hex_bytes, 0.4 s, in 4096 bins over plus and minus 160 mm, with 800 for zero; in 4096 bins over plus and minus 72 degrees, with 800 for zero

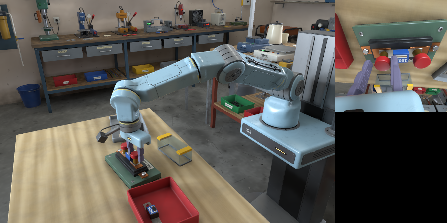R -126 471 719, 0 100 -1, -70 1 71, 40. Base. Camera 1399, -1 42 91, 100 2 0

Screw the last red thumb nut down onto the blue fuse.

8A87C38008027F62F0715800800800
